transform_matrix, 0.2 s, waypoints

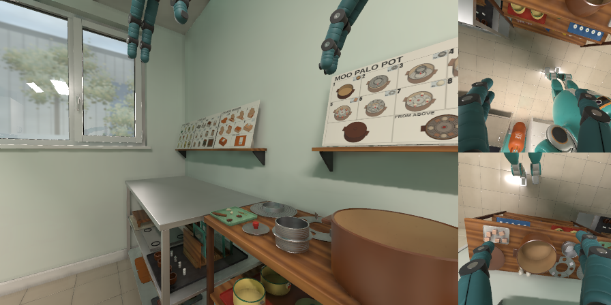R 463 64 437, 0 0 -100, 0 100 0, 126, tips 0 -75 146, 12 74 147, -12 74 147. L 309 352 496, 0 0 -100, 0 -100 0, 126, tips 0 75 145, 12 -74 147, -12 -74 147. Base. Head 43 1. Camera 173 61 309, 73 69 -1, 69 -73 0
right matrix: -1.000 0.000 0.001 0.463 0.000 1.000 0.002 0.064 -0.001 0.002 -1.000 0.437; gripper: 0.126; thumb: 0.000 -0.075 0.146; index: 0.012 0.074 0.147; middle: -0.012 0.074 0.147
left matrix: 1.000 0.000 0.000 0.309 0.000 -1.000 -0.001 0.352 0.000 0.001 -1.000 0.496; gripper: 0.126; thumb: 0.000 0.075 0.145; index: 0.012 -0.074 0.147; middle: -0.012 -0.074 0.147
base: 0.000 0.000 0.000
head: 0.755 0.014

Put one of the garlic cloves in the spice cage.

right matrix: -1.000 -0.001 0.002 0.463 -0.001 1.000 0.001 0.065 -0.002 0.001 -1.000 0.438
left matrix: 1.000 0.000 0.002 0.309 0.000 -1.000 -0.001 0.353 0.002 0.001 -1.000 0.496
base: 0.010 0.009 -0.007
